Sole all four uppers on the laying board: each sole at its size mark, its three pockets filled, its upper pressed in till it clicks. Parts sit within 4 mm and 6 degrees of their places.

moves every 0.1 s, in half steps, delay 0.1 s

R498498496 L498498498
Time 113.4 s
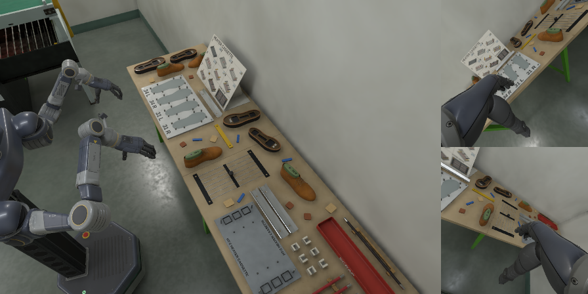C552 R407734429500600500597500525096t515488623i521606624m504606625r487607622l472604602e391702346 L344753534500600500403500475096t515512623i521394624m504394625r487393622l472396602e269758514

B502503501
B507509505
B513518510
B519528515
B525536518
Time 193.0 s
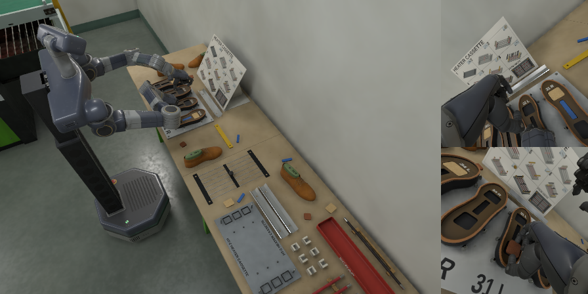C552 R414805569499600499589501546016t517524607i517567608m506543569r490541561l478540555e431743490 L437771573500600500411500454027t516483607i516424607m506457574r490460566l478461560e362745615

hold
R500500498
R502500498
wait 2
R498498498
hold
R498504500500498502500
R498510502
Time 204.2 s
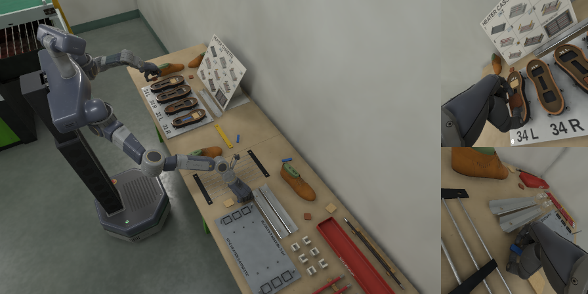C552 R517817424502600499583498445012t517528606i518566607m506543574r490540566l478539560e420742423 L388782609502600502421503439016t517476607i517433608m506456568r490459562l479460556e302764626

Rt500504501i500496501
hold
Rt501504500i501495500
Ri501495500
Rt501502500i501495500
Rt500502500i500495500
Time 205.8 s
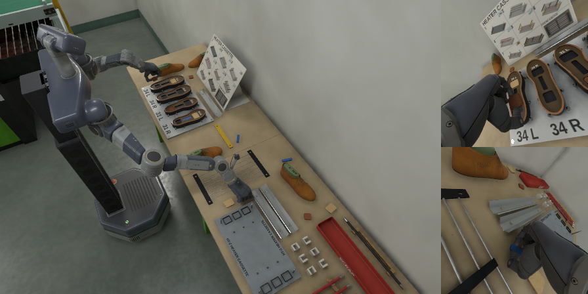C552 R517817424502600499583498445003t518533606i518559608m507543569r490541561l479540555e420741423 L388782609502600502421503439016t517476607i517433608m506456568r490459562l479460556e302764626

R494446504500498498500e494464484
R488434516500494498500e488458478
R470436546500480500500
R450446578500464502500
R438462596500456502500e466470464
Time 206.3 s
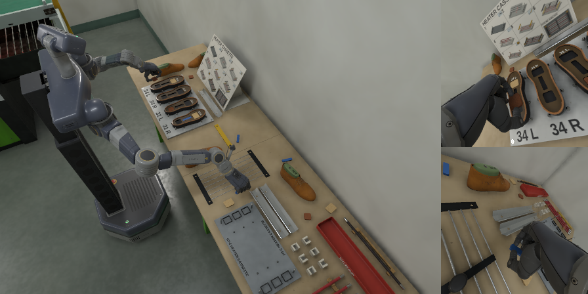C552 R513803431502600499589497454003t518533606i518559608m507543569r490541561l479540555e417733418 L388782609502600502421503439016t517476607i517433608m506456568r490459562l479460556e302764625

R434476604500454500500e474476474
R434486608500454502500e482482482
R434490608502452502500e488492488
R434492606502452502500e492492494
R434492604502452502500e498494498
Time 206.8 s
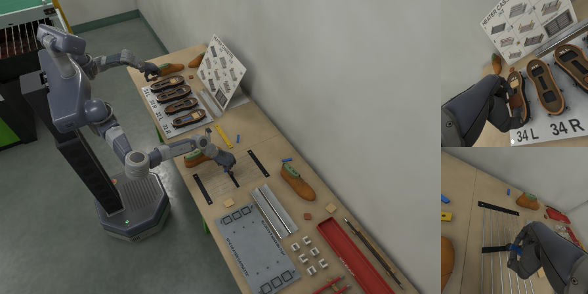C552 R495798459502600500600498496003t518533606i518559608m507543569r490541561l479540555e410727411 L388782609502600502421503439016t517476607i517433608m506456568r490459562l479460556e302764626

R432494606500452502500e506496506
R432496608500452500500e512496510
R434498608500452500500e520496518
R434496606502454502500e524496522 L498498500
R434498604502454502500e530498530
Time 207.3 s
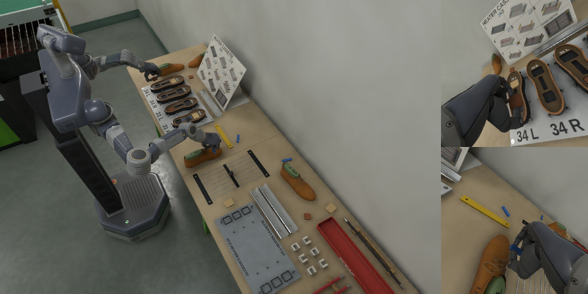C552 R477797489502600500592499540003t518533606i518559608m507543569r490541561l479540555e412725412 L388782609502600502421503439016t517476607i517433608m506456568r490459562l479460556e302764626

R434498604500452502500e534502536
R434500604500452502500e538504542
R434498606500454500500e542504552
R434498606500454500500e544504560
R432500606500452502500e544504566
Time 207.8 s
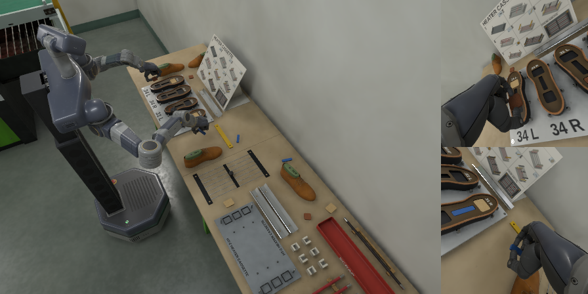C552 R459797518501600500565500576003t518533606i518559608m507543569r490541561l479540555e421725423 L388782609502600502421503439016t517476607i517433608m506456568r490459562l479460556e303764626

R434500604500452500500e542504572
R434500604500454500500e538512578
R434500604500454500500e536516584
R434500604500454502500e532516590
R434502604502454500500e524524594
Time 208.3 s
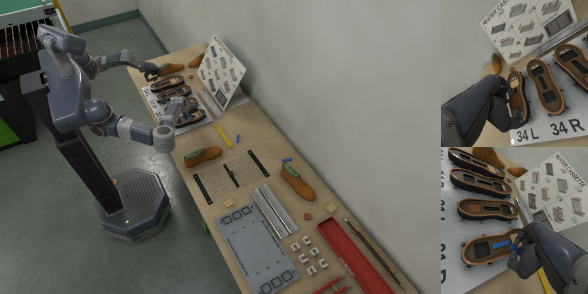C552 R442797547500600499525501597003t518533606i518559608m507543569r490541561l479540555e432727443 L388782609502600502421503439016t517476607i517433608m506456568r490459562l479460556e302764626

R434502604502452500500e518526604
R434504604500452500500e510528608
R434504604500454500500e500536612
R434504604500454500500e490532614
R434506602500454500500e478532620
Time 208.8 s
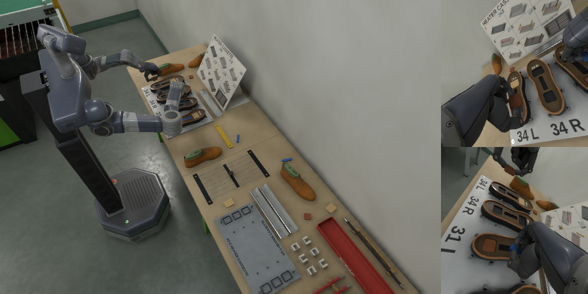C552 R424798576500600498481502598003t518533606i518559608m507543569r490541561l479540555e436734472 L388782609502600502421503439016t517476607i517433608m506456568r490459562l479460556e302764626

R436508600500454498500e466530618
R440514594502456498500e456526616
R454524570502466500500
R472528540502480500500
R490518516
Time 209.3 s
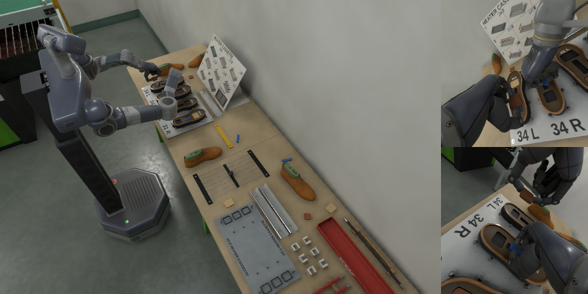C552 R409803600500600498446502584003t518533606i518559608m507543569r490541561l479540555e427741502 L388782609502600502421503439016t517476607i517433608m506456568r490459562l479460556e302764626

hold
hold
hold
hold
hold
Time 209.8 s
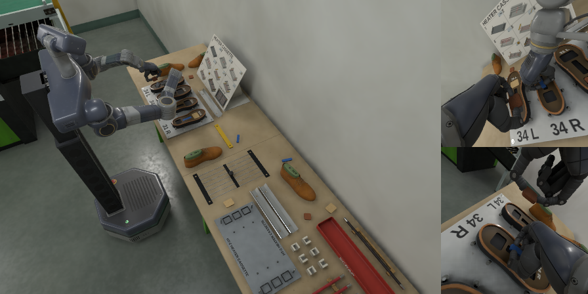C552 R408805601501600499445502584003t518533606i518559608m507543569r490541561l479540555e425743505 L388782609502600502421503439016t517476607i517433608m506456568r490459562l479460556e303764626

R498498496
hold
hold
R500498496
R500498496500498500500
hold
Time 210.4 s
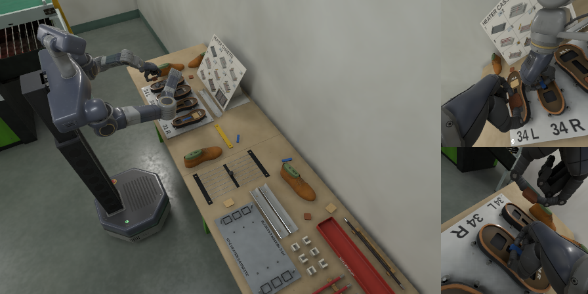C552 R408805601501600499445502584003t518533606i518559608m507543569r490541561l479540555e425743505 L388782609502600502421503439016t517476607i517433608m506456568r490459562l479460556e303764626

R498500496500504500500
R498504496500510500500t499500500i501496498
R498506494500512500500
R500506494500512500500
R500502496500510500500
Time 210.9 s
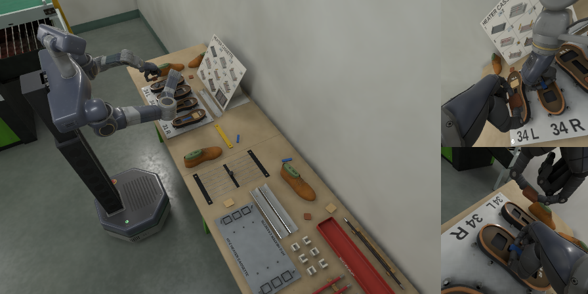C552 R408806601501600498449502586003t517533607i519558608m507543569r490541561l479540555e425743504 L388782609502600502421503439016t517476607i517433608m506456568r490459562l479460556e303764626

R498500498
hold
hold
R500496498500494498500
R502492498500488498500
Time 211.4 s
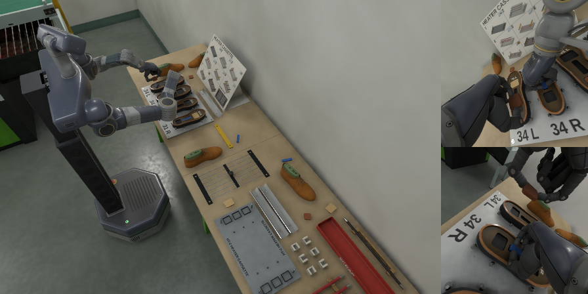C552 R408806601501600498453502588003t517533607i519558608m507543569r490541561l479540555e426743503 L388782609502600502421503439016t517476607i517433608m506456568r490459562l479460556e303764626

R502496498500486500500
R502504498500490500500
hold
R500500498500498500500
hold
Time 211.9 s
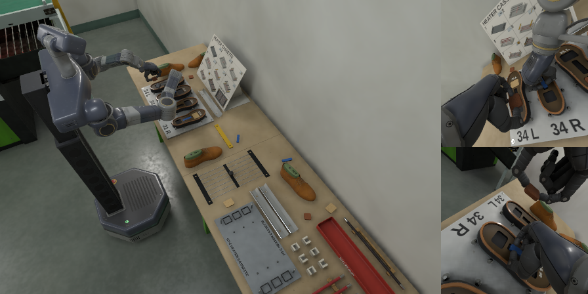C552 R409806601502600498446502584003t517533607i519558608m507543569r490541561l479540555e425744505 L388782609502600502421503439016t517476607i517433608m506456568r490459562l479460556e303764626

hold
R496496498502508500500t501501499i500497499
R496492498502514500500
R496496498500514500500
R496502498500510500500e502492498
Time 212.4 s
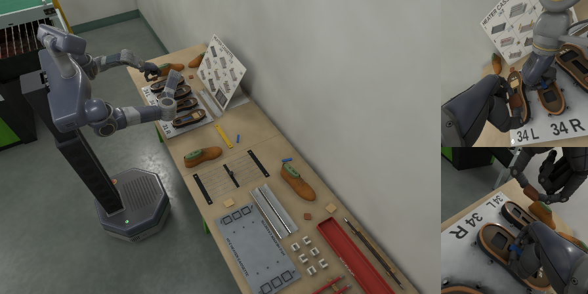C552 R409806601501600499450502586003t518533607i518558608m507543569r490541561l479540555e425744504 L388782609502600502421503439016t517476607i517433608m506456568r490459562l479460556e303764626

R498504498500506500500
hold
hold
Ri501498499
Ri500499500
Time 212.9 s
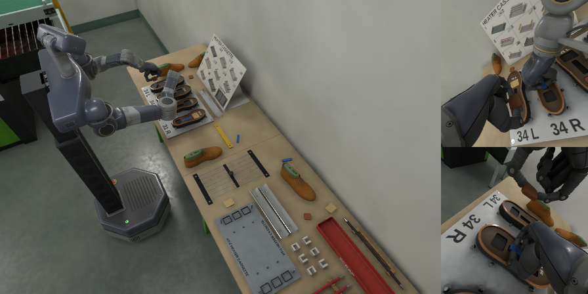C552 R408806601501600498454502589003t518533607i518558608m507543569r490541561l479540555e426742504 L388782609502600502421503439016t517476607i517433608m506456568r490459562l479460556e302764626

Rt500499500i500501500
Rt500497500i499502500
Rt500496501i499504499
Rt500495500i500505500
Rt500499500i500505500m500500502r500500502l500500501
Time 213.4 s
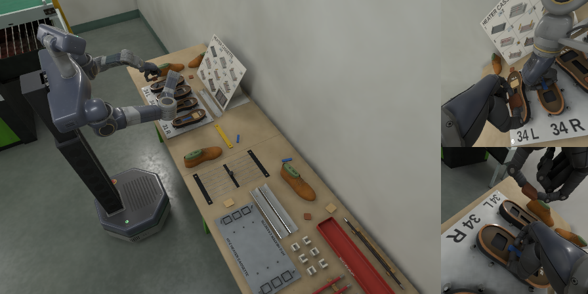C552 R408806601501600498454502589007t518530607i518560608m507543569r490541561l479540555e426743504 L388782609502600502421503439016t517476607i517433608m506456568r490459562l479460556e302764626

Ri500504500m500500503l500500502
R498494496t499498500i499506500m500500503r500500502l500499502
R500478494t498489500i497515499m500500503r500500502l500499502
R506460484502504500500t498487502i497515501r500500502l500499502 L500502496
R522458450502512500500t499490501i499509501m500500502r500500502 L512522484500506500500
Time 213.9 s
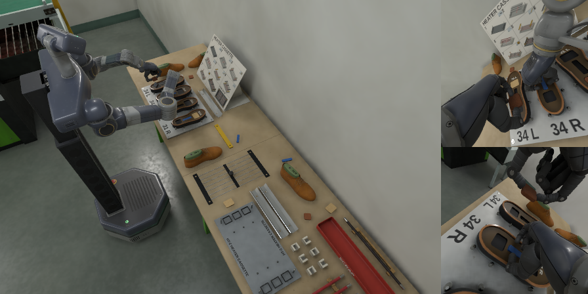C552 R408805601501600498454502589018t517524607i517571608m507543572r490541563l478539558e426742503 L388782609502600502421503439016t517476607i517433608m506456568r490459562l479460556e302764626

R540468414500520500500e542468408 L526548468498512502500
R552476392500524500500r500499501e540468388 L540574454498518504500
R554484384500526500500e528480382 L546586450498520504500
R554488382500526500500e516484380 L538576456498518502500
R554488384500526502500e506480380 L526554468498514502500
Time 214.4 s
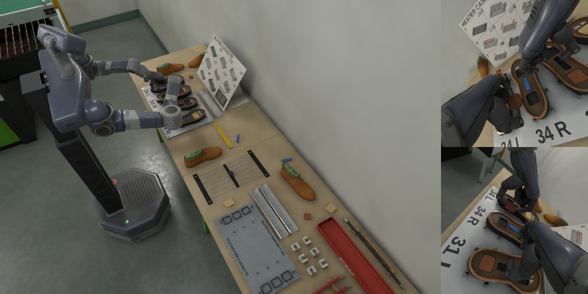C552 R419797579501600499471501596032t516514608i516580609m507543574r490540566l478539559e435735478 L396797601499600500414499449016t517476607i517433608m506456568r490459562l479460556e306770622

R554490384498528502500e494486380 L512528482
R554492384498528500500e484488384 Le506502500
R554492384500526500500e474486388
R554494382500526500500e464492392
R556492384500526500500e456490398
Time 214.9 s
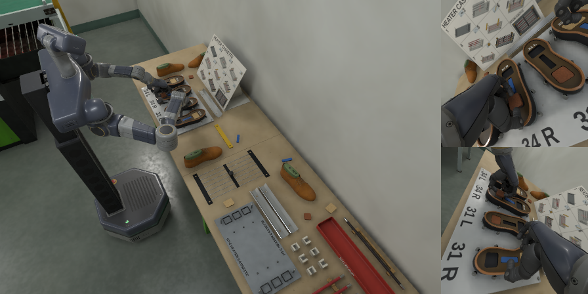C552 R434794547500600499497501600032t516514608i516580609m507543574r490540566l478539559e433730445 L399805596498600499411498454016t517476607i517433608m506456568r490459562l479460556e309772621

R556494384498526500500
R554492384498528500500
R554494386500528500500e440502422
R554494386500526500500e440496432
R554496384500526500500e440502442
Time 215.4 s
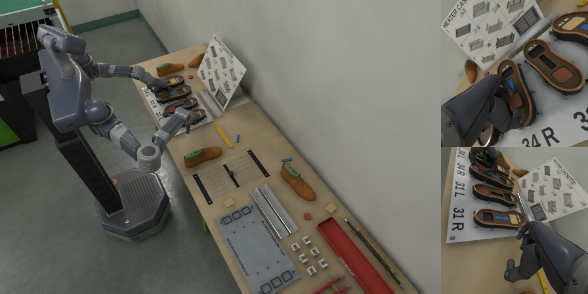C552 R450792515500600500523500597032t516514608i516580609m507543574r490540566l478539559e418729418 L399804596498600499411498454016t517476607i517433608m506456568r490459562l479460556e309772621

R556496384500528500500e442504450
R554496386500528500500e448502460
R554494386498526500500e454504468
R554494386498526500500e456508472
R554498384500528500500e462508478
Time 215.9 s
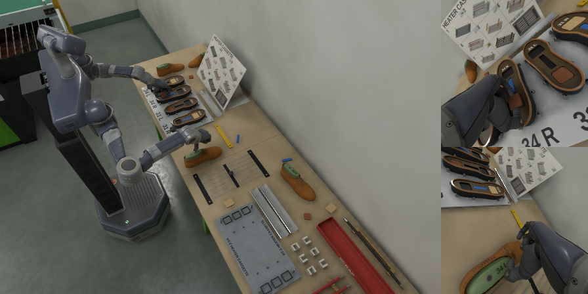C552 R465792484500600500546500589032t516514608i516580609m507543574r490540566l478539559e402730405 L399805596498600499411498454016t517476607i517433608m506456568r490459562l479460556e309772621

R554498384500528500500e474504486
R554498386500526500500e484506492 L498500500
R554500386500526498500e492508496
R554502386500528498500e494510498
R554502386498528500500e506508504
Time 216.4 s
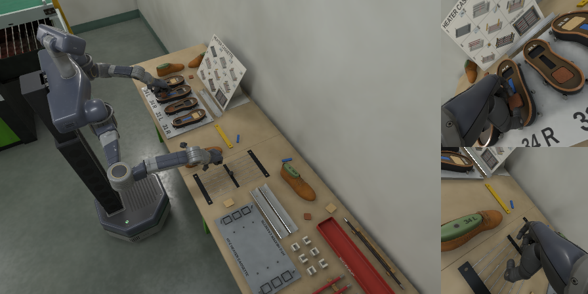C552 R481792452500600501567500574032t516514608i516580609m507543574r490540566l478539559e394732401 L399805596498600499411498454016t517476607i517433608m506456568r490459562l479460556e309772621

R552506386498526500500e518512510
R552514388500526498500e520514512 L498500500
R550528394500526498500e530518518
R546542406498524500500
R528552442498514500500
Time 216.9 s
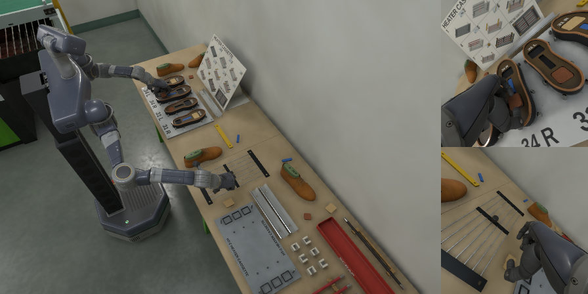C552 R496796421500600501584499555032t516514608i516580609m507543574r490540566l478539559e399736403 L399805596498600499411498454016t517476607i517433608m506456568r490459562l479460556e309773621

R510554476498506498500
R500532494
R498508500
hold
hold
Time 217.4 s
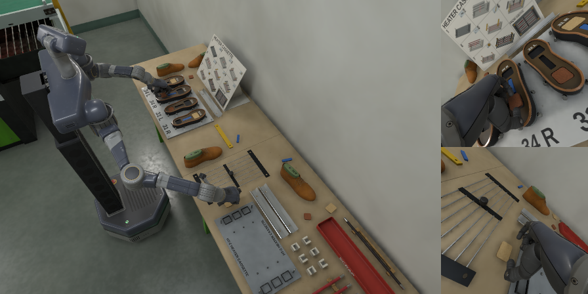C552 R500806413500600500587499549032t516514608i516580609m507543574r490540566l478539559e403743407 L399805596498600499411498454016t517476607i517433608m506456568r490459562l479460556e309772621

hold
hold
R496496504
hold
hold
R498498502
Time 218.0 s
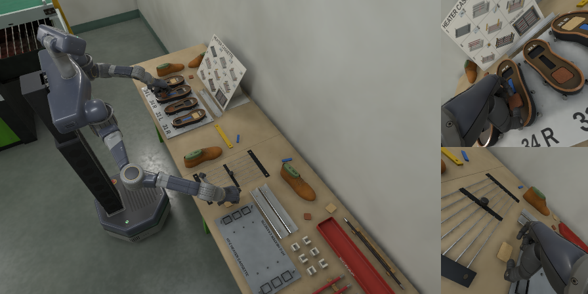C552 R500806413501600500587500549032t516514608i516580609m507543574r490540566l478539559e402743407 L399805596498600499411498454016t517476607i517433608m506456568r490459562l479460556e309772621

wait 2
R498524500502500498500 L498506504500502500500
R500548502 L498514504500504500500
R500554502502498496500e508530516 L498512502
R498546500
R496526500
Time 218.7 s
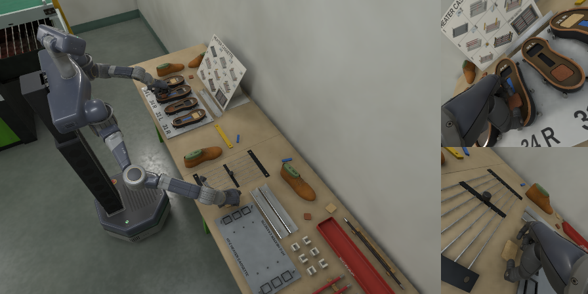C552 R500814414502600502587497549032t516514608i516580609m507543574r490540566l478539559e404747409 L400807597498600499410498456016t517476607i517433608m506456568r490459562l479460556e308773621

hold
R498506502t501505499i501494499
hold
hold
Rt500501500i500499500
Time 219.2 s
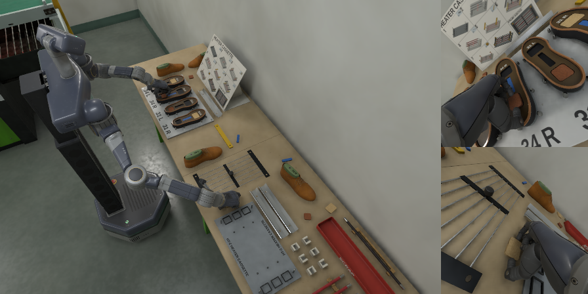C552 R500817413503600501587497549027t516517607i517576608m507543574r490540566l478539559e404749410 L399807597498600499410498456016t517476607i517433608m506456568r490459562l479460556e308773621

Rt500503500i500498499m500500498r500501498l501500499
Rm500500497r500500497l501501498
Ri500497499m500500497r500500497l501500497
Rm500500497r500500497l500500498
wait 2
Rm500501499r500501499l500501499 L500498502
L500498502500500498500
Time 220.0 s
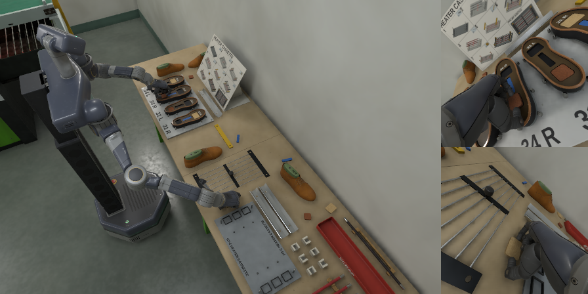C552 R500817413503600501587497549026t516518606i516575607m507543569r490540561l479539556e404749410 L399807597498600499410498456016t517476607i517433608m506456568r490459562l479460556e308773621

hold
L500500500
hold
hold
Li500502500r500500499
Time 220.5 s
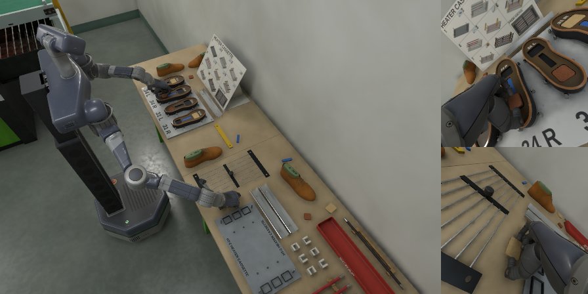C552 R500817413503600501587497549027t516518606i516575607m507544569r490541561l478540555e404749410 L400807597499600499410499456016t517476607i517433608m506456568r490459562l479460556e307773621

Lt500500499i500501500
Lt500501500i500499500r500500501
Lt500503500i500498499r500500501
Lt500504500i500497499
Lt499505500i499496500
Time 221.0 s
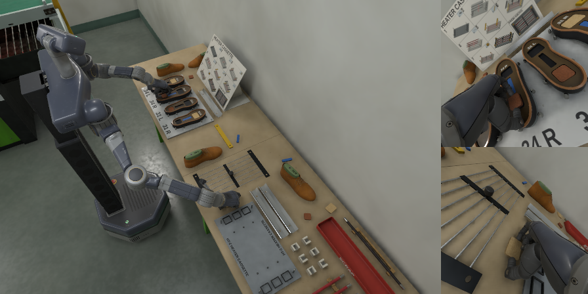C552 R500817413503600501587497549027t516518606i516575607m507544569r490541561l478540555e404749410 L400807597499600499410499456019t517478607i517431608m506456568r490459562l479460556e307773621

Lt499502500i499495500m500500503r500500502l500500502
Lm500500504
R498500502 L498496500t500501500i500497500m500500504r500500502
R498488502 L498480500t500501500m500500503r500500502l500500501
R498470500 L502462506500496500500l500500501
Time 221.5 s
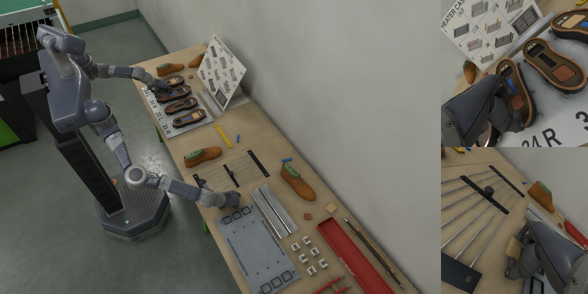C552 R500817414502600501587497549027t516518607i516575607m507544569r490541561l478540555e404749410 L400806597499600499410499456026t516482607i516425608m506457573r490459564l478460558e307773621

R496444500 L518460530500480500500
R492426510500498500500 L534466558500462500500r500500501l500501501e554482512
R484418540500490500500 L546480578500448500500e564480510
R472422574500482500500e480454478 L552490586502442498500e570482504
R462442598500474500500e482464482 L554496588502440498500l501500501e572484498
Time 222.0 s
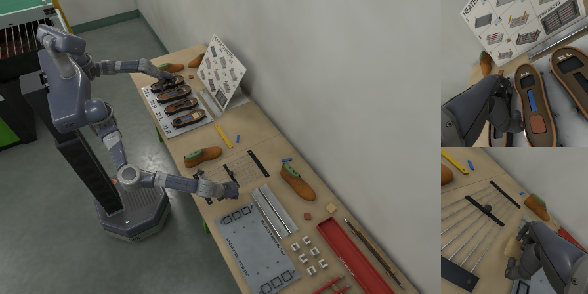C552 R498800419503600501584497554027t516518607i516575607m507544569r490541561l478540555e401742406 L409798610499600499428498430026t516482607i516425608m506457574r490460566l478461559e318769623

R456464610500470502500e490478490 L554498588502440498500e576480496
R456480616500468502500e500488498 L554502588502440500500e578476492
R456488620500468502500e506492502 L556502588502440500500e582470488
R454492620500468500500e514494508 L556504588502440498500e586464482
R456494616500470500500e520496512 L554506588502442498500e588460474
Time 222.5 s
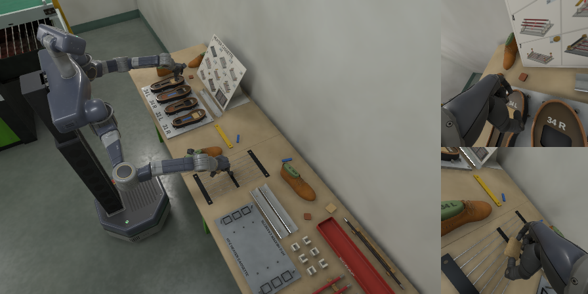C552 R487793450501600501566498575027t516518607i516575607m507544569r490541561l478540555e398735403 L424798634500600499477499403026t516482607i516425608m506457574r490459566l479461560e339762622

R460496602500474500500e524498514 L546508576502450498500e584460470
R466498588500476502500e526498516 L538510564502458500500
R468498582502478502500e530502520 L532514556502464500500
R464500596502476500500e536502526 L524524542502472498500
R458502612500472500500e544502534 L512532528502482498500
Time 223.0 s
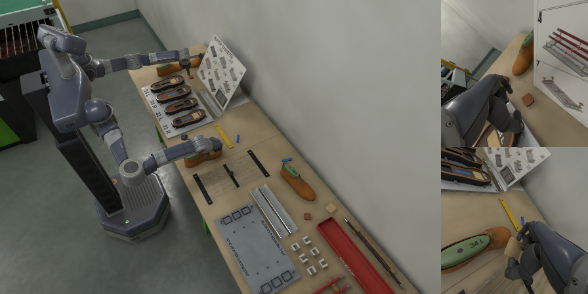C552 R478793476500600501546499589027t516518607i516575607m507544569r490541561l478540555e404734406 L436801652500600499519499402026t516482607i516425608m506457574r490459566l479461560e361751613

R454502620500468500500e552504544 L504522516
R454502622500468500500e556504552 L498508506502498500500
R454502620500468500500e560502562
R454504618500468500500e558500566
R454504618500470500500
